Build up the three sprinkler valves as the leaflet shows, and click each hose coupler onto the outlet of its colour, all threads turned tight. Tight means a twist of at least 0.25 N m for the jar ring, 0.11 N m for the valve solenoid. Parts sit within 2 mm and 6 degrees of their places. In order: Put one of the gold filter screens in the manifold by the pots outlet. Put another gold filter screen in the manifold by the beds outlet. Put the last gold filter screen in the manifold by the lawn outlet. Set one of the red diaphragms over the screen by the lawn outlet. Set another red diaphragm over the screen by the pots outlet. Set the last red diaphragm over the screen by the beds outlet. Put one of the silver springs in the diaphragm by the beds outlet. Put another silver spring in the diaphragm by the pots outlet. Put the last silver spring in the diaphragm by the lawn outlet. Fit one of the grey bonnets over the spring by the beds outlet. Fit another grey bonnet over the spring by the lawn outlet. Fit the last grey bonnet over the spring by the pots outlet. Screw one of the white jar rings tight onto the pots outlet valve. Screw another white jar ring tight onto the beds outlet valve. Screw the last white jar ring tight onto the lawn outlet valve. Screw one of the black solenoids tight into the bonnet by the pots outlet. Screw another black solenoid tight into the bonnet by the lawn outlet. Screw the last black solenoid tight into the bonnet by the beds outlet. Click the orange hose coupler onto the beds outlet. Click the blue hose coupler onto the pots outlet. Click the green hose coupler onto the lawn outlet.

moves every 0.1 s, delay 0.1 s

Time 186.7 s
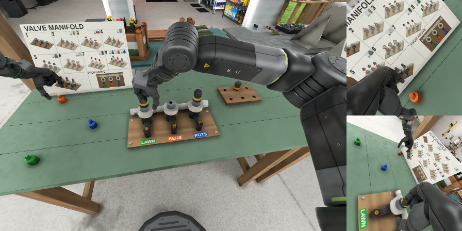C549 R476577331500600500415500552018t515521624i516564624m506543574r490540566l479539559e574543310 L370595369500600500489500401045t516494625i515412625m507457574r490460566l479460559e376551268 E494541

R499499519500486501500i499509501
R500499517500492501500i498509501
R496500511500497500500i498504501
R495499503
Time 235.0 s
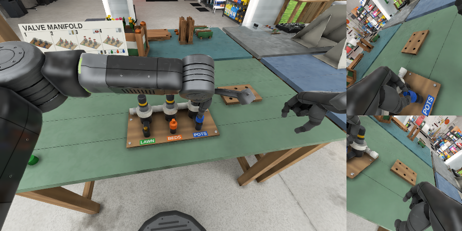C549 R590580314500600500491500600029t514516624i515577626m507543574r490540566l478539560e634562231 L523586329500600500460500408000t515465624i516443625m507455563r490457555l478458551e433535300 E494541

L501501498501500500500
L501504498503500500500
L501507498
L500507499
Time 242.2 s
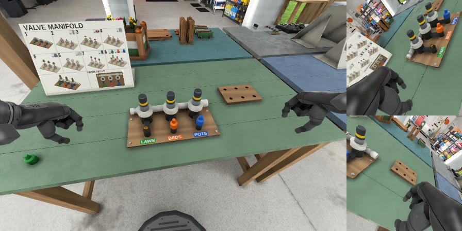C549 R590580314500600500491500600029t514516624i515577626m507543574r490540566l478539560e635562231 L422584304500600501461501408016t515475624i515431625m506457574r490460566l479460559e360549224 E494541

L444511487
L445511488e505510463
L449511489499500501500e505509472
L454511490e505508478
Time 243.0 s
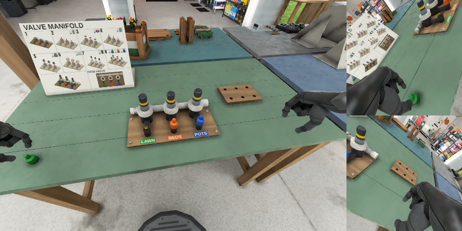C549 R590579314500600500491500600029t514516624i515577626m507543574r490540566l478539560e635562232 L385593295500600500461500408016t515475624i515431625m506457574r490460566l479460559e364556199 E494541

hold
hold
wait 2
L502500502
hold
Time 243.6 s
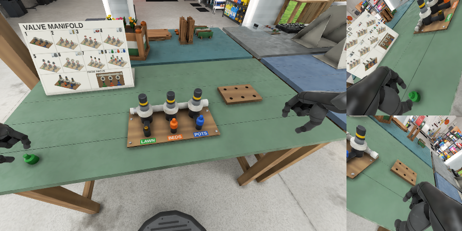C549 R590579314500600500491500600029t514516624i515577626m507543574r490540566l478539560e635562231 L384594295499600500461500408016t515475624i515431625m506457574r490460566l479460559e364556198 E494541

hold
hold
L500506501500500499500
L500513501
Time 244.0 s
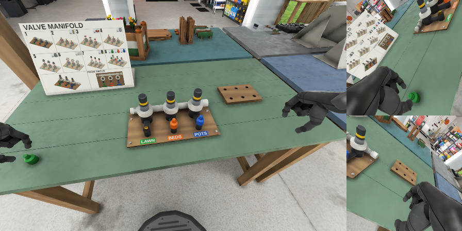C549 R590579314500600500491500600029t514516624i515577626m507543574r490540566l478539560e635562231 L385594296499600500461500408016t515475624i515431625m506457574r490460566l479460559e363555198 E494541

L500516500
L500513500500499500500
L500508500
hold
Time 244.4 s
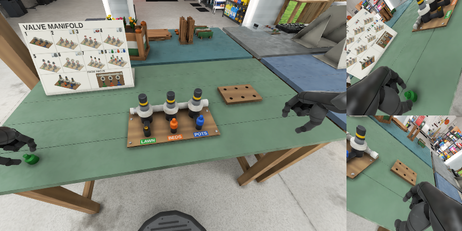C549 R590579314500600500491500600029t514516624i515577626m507543574r490540566l478539560e635562231 L385600295500600500461500408016t515475624i515431625m506457574r490460566l479460559e364555198 E494541

hold
L500499501
hold
Lt500495500i500503500
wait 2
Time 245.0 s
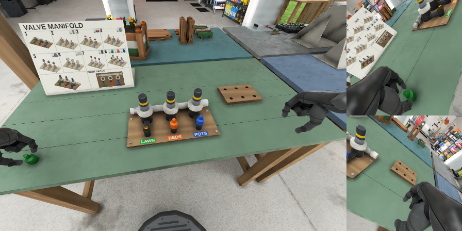C549 R590579314500600500491500600029t514516624i515577626m507543574r490540566l478539560e635562231 L385601295500600500461500408013t515472624i515432625m506457574r490460566l479460559e364555198 E494541

Lt500496500i500503500
Li500503500
Lt500497500i500503500
Lt500496500i500503500
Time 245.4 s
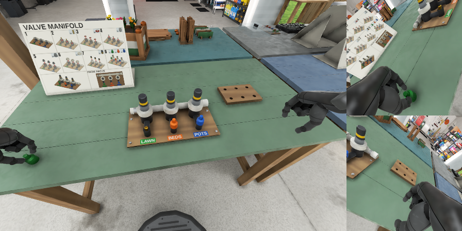C549 R590579314500600500491500600029t514516624i515577626m507543574r490540566l478539560e635562231 L385600296500600500461500408007t515468624i515435625m506457574r490460566l479460559e364555198 E494541

Lt500496500i500503500
Lt500496500i500504500
Lt500496500i500504500
Lt500496500i501504500
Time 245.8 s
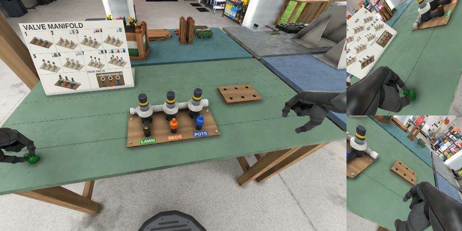C549 R590579314500600500491500600029t514516624i515577626m507543574r490540566l478539560e635562231 L385600296500600500461500408001t515464625i515439625m506457574r490460566l479460559e364555198 E494541

Lt500497499i500502499
Lt501493497i501507497m500500498r500500498l500500498
Lt502488495i502511496m500500497r500500497
L502496501t501488496m500500497l500500497
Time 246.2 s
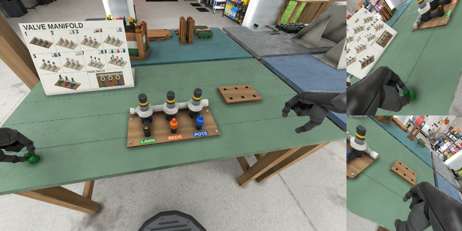C549 R590579314500600500491500600029t514516624i515577626m507543574r490540566l478539560e635562231 L385600296500600500461500408000t515462624i516440625m506457573r490460565l479460558e364555198 E494541

L506489502m500500497r500500497
L517483505m500500497r500500497l501499498
L532481509t501490496i501511496m500500497r500500497l501499498
L544481511m500500497r500500497l500499498
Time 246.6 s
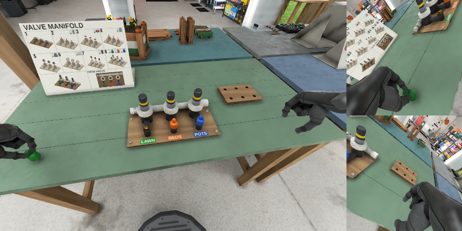C549 R590579314500600500491500600029t514516624i515577626m507543574r490540566l478539560e635562232 L392595297500600500461500408000t515461624i516440625m506457569r490460561l479460555e363554201 E494541

L550481512
L552481512m500500497r500499497l500500498
L554482513500501499500
L553485514t502489497i502510497m500500497l500499498
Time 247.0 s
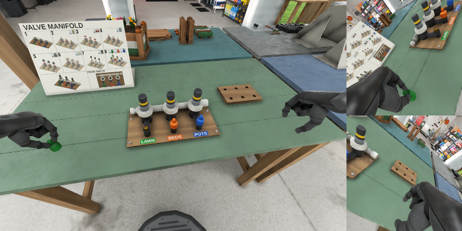C549 R590579314500600500491500600029t514516624i515577626m507543574r490540566l478539560e635562231 L413587302500600500461500408000t515462624i516440625m507456566r490459558l479459553e360551216 E494541

L554487514m500499498r500499499e500486554
L554490514e506483557
L555493515500500500500e511481560
L555497516m500499499r499499499l500500499
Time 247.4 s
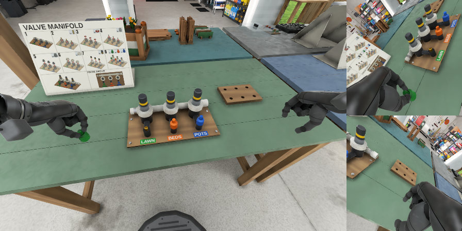C549 R590579314500600500491500600029t514516624i515577626m507543574r490540566l478539560e635562231 L432583307500600500460500408000t515461624i516440625m507456564r490459557l478458552e361547232 E494541

L555498516
L555499517
L555500517
L553500518500501500500e537488554
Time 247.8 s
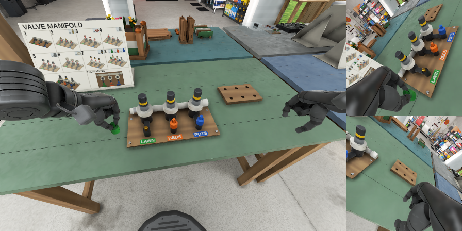C549 R590579314500600500491500600029t514516624i515577626m507543574r490540566l478539560e635562231 L458583314500600500461500408000t515461624i516440625m507455563r490458556l478458551e374539264 E494541

L548500518e538489546
L538503515e531493534
L524508509
L511509505
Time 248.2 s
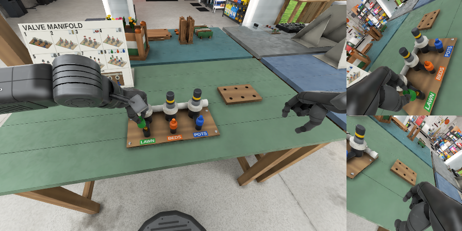C549 R590580314500600500491500600029t514516624i515577626m507543574r490540566l478539560e634562231 L474585320499600499460499408000t515461624i516440625m507455563r490458556l478458551e386537279 E494541

L502504502501500499500
hold
hold
hold
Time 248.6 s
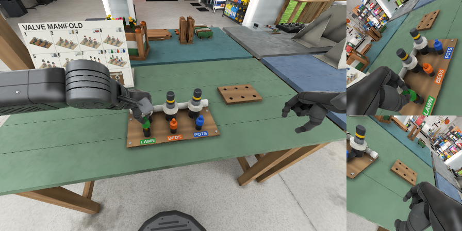C549 R590579314500600500491500600029t514516624i515577626m507543574r490540566l478539560e634562231 L475586321500600500460500408000t515461624i516440625m507455563r490458556l478458551e387537280 E494541

hold
hold
L498500498
L498499498t503490496r500499500
L498499499
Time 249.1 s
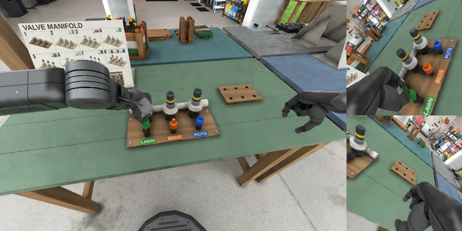C549 R590580314500600500491500600029t514516624i515577626m507543574r490540566l478539560e634562231 L475586321500600500460500409000t515461624i516440625m507455563r490458556l478458551e387538280 E494541

hold
hold
hold
L498502497503500500500
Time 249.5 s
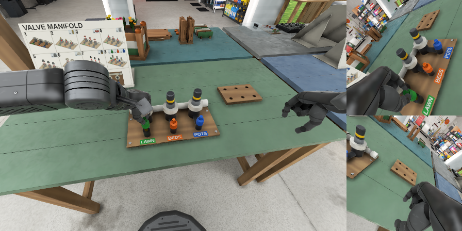C549 R590580314500600500491500600029t514516624i515577626m507543574r490540566l478539560e634562231 L475586321500600500460500409000t517461624i516440625m507455563r490457556l478458551e387537280 E494541

L498505495506500500500
L499508495
L499508497
L499508499
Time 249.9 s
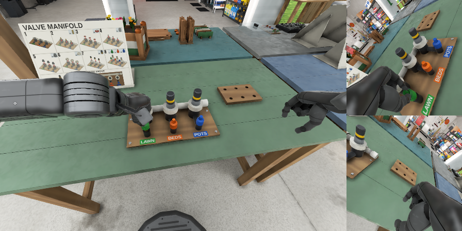C549 R590579314500600500491500600029t514516624i515577626m507543574r490540566l478539560e634562231 L474588320500600505460505409000t517461624i516440625m507455563r490457556l478458551e386540279 E494541

L499507500
L499504500
hold
hold
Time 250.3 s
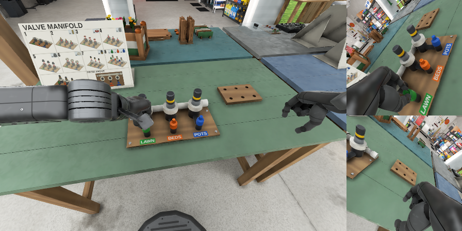C549 R590580314500600500491500600029t514516624i515577626m507543574r490540566l478539560e634562231 L474591320500600505460505409000t517461624i516440625m507455563r490457556l478458551e386541279 E494541

L499503499
L499506499
L499509499
L499511500
